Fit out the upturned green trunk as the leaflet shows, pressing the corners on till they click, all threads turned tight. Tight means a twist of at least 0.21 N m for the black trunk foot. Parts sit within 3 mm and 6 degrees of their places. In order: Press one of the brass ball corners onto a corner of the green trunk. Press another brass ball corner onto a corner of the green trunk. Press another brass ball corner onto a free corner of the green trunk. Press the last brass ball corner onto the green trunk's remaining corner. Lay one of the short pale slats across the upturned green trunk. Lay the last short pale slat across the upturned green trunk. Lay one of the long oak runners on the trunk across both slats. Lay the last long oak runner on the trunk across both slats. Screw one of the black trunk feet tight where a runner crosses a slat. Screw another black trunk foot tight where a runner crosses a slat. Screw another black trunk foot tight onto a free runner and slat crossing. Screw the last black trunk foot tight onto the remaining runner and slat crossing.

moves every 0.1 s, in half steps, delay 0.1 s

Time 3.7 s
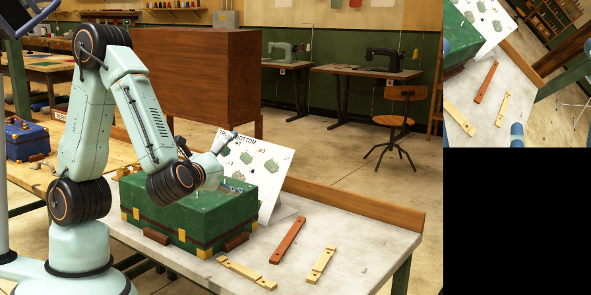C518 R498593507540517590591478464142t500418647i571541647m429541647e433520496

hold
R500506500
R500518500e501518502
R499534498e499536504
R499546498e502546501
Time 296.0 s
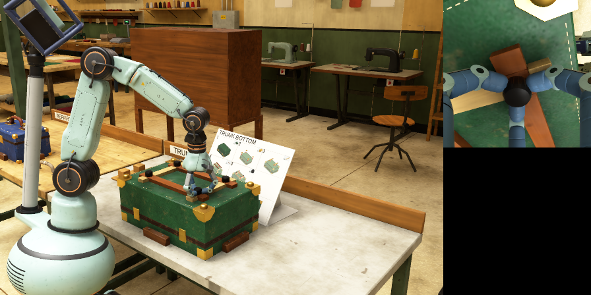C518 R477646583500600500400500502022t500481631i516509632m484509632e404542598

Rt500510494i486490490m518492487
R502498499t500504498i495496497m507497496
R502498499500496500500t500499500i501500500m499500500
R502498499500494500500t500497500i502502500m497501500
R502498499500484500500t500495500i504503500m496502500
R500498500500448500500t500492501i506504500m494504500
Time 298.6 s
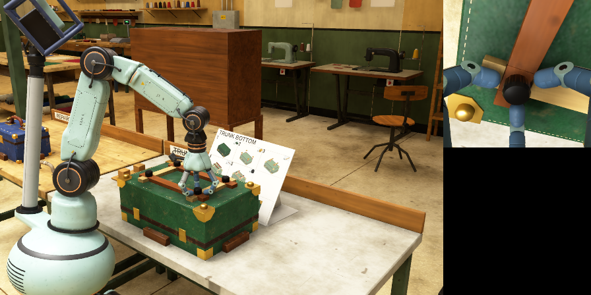C518 R477645583500600500563500577039t500473633i524514632m476514633e403541598

R500500500500390500500
R500500500500392500500
R500500500500392500500
R500500500500392500500
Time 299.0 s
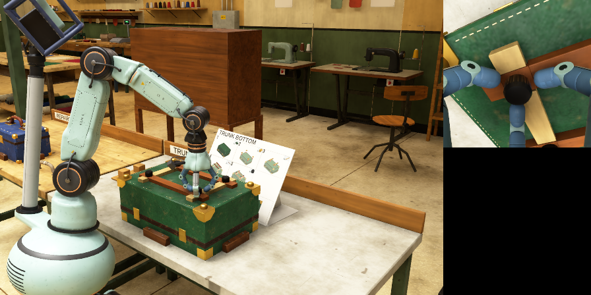C518 R477645583500600500495500600039t500473633i524514632m476514633e403541598

R500500500502392499500
R500500500502392499500
R500500500500398500500
R500500500500436500500
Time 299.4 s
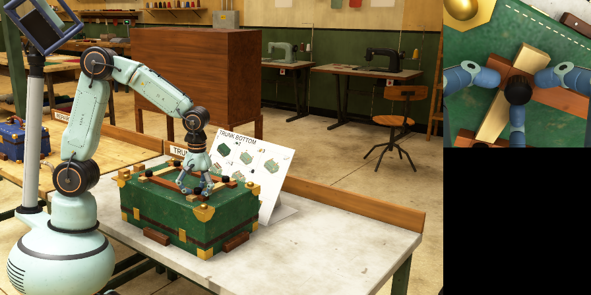C518 R478645583500600500423500564039t500473633i524514632m476514633e403541598

R500500500500478500500
hold
hold
Rt500506500i495497500m505497500
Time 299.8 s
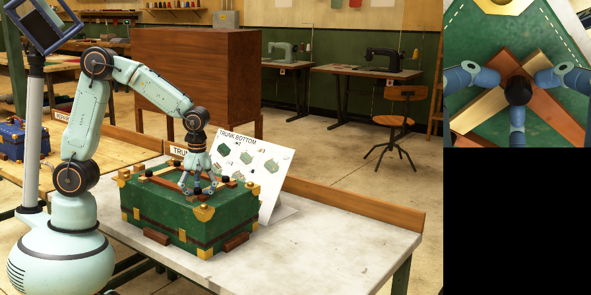C518 R477645583500600500408500539039t500473633i524514632m476514633e403541598

R500500500500502500500i491495500m509495500
R500500500500506500500i494497500m504497500
R500500500500516500500t500503500i496497500m505497500
R500500500500552500500t500502500i501500500m501500500
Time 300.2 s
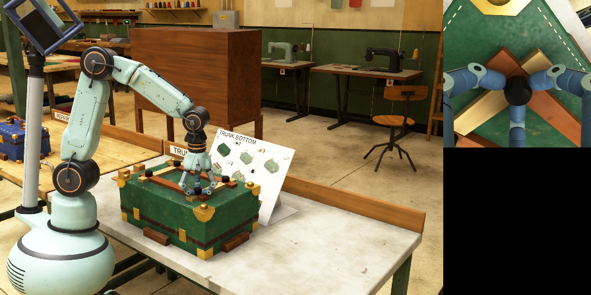C518 R477645583500600500410500543026t500479633i518511633m482511633e403541598

R500502500500590500500t500503500
R500502500498606501500t500501500m500499499
R500500500498608501500t500508495i486493491m513491491
R500500500500610500500t500516488i475487480m523485480
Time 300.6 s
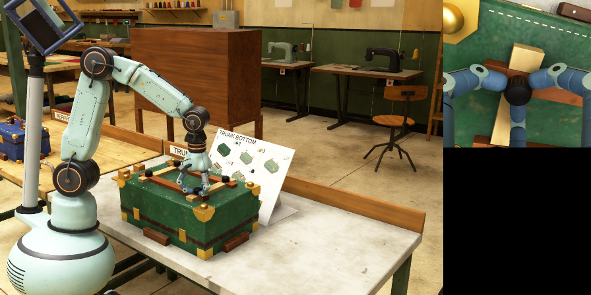C518 R477646583500600500464500593023t500481633i518510632m484510632e403541598

R500500500500612500500t500521483i471484472m528483472
R500498500500610500500t500519486i473486476m525485476
R500498500500610500500t500518487i474487478m523485479
R500498500500610500500t500516488i475488480m522486480
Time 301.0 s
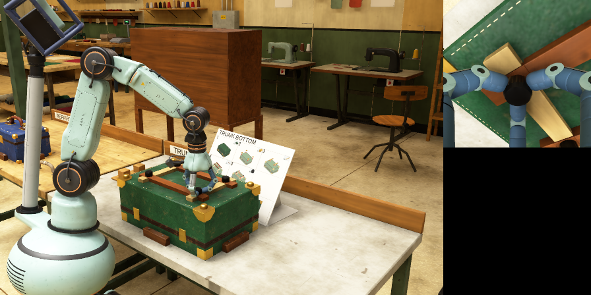C518 R477646583500600500546500589021t500482632i518509632m485510632e403541598

R501500502500610500500t500515489i477489482m521487482
R501500502500610500500t500514490i478490484m519488484
R501500502500608500500t500513491i479490485m518489486
R501500502500608500500i480491486
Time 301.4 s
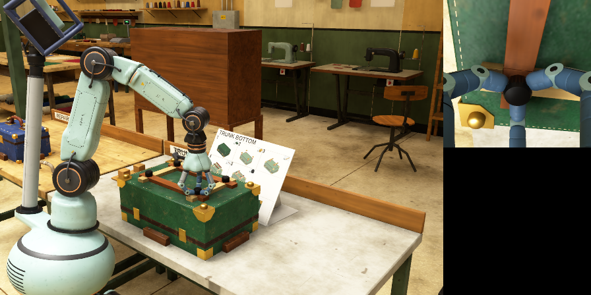C518 R477646583500600500597500526021t500481632i518508632m485509632e403541598

R501500502500610500500m517489486
R501500502500610500500t500512491m517490487
R501500502498608501500
R502500501498610501500i481491487
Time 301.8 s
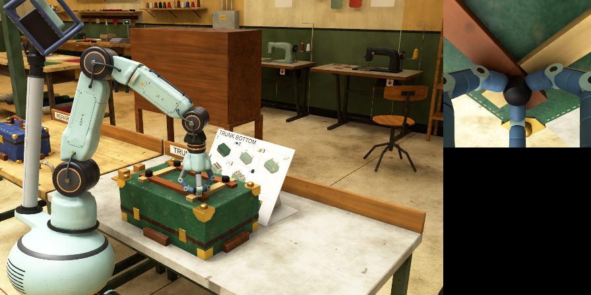C518 R477646583500600500584500445021t500481632i518508632m485509632e403541598

R502500501500610500500
R502500501500610500500
R502500501500608500500
R502500501500612500500
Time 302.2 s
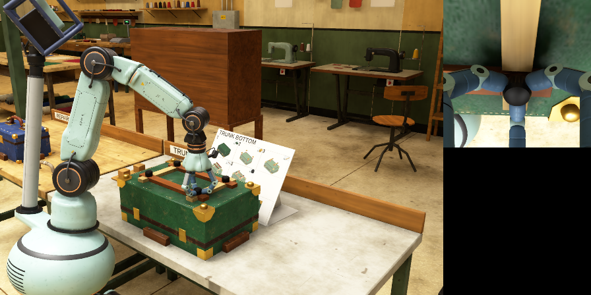C518 R477646583500600500515500401021t500481632i517508632m485509632e403541598

R502500501500610500500
R502500501498608501500
R502500501498610501500
R502500499500610500500
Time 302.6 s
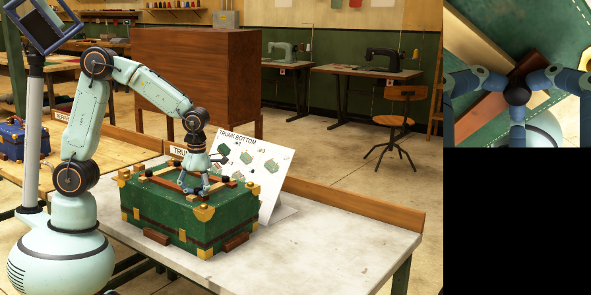C518 R477646583500600500446500416021t500481632i517508632m485510632e403541598

R502500499500610500500
R502500499500610500500
R502500499498602501500
R502500499498562501500
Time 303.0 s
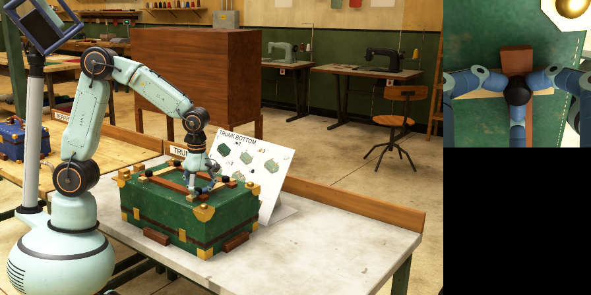C518 R477646583500600500401500484021t500481632i517508632m485510632e403541598

R502500499500522500500
hold
hold
R501498498t500506496i489496494m509494494
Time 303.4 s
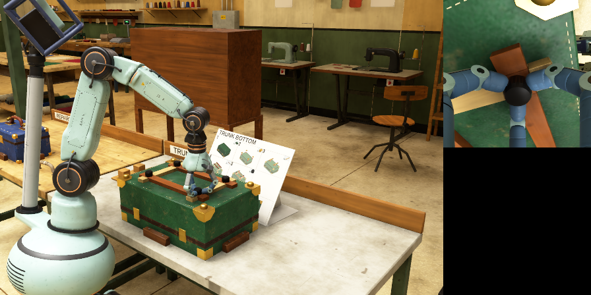C518 R477646583500600500400500503021t500481632i518508632m485510632e404542598

R501498498500496500500t500499500i499500500m501500500
R502498499500494500500t500498500i502501500m499501500
R502498499500484500500t500496500i504502500m497502500
R502498499500450500500t500492500i506503499m493504499
